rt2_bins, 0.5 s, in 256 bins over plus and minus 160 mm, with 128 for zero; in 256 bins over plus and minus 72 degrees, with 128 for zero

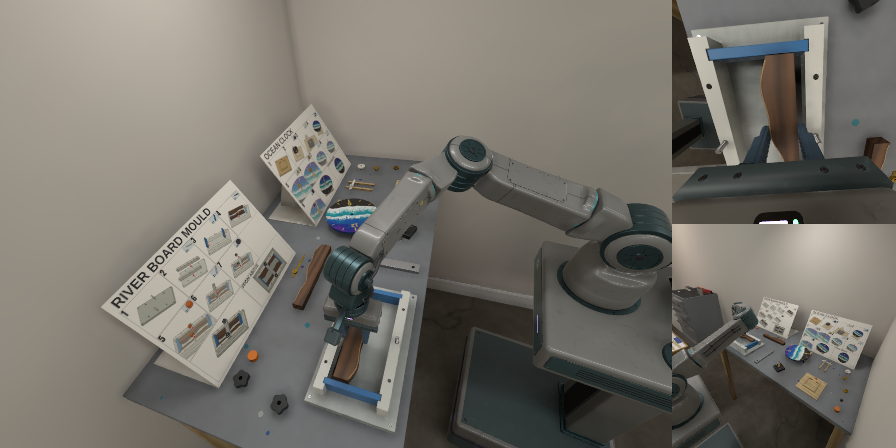R 546 355 68, 0 0 -100, 99 13 0, 38. Base. Camera 384 656 704, 38 -65 -66, -90 -43 -9

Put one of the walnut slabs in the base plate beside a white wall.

0 128 128 119 128 128 128 254 128 128 128
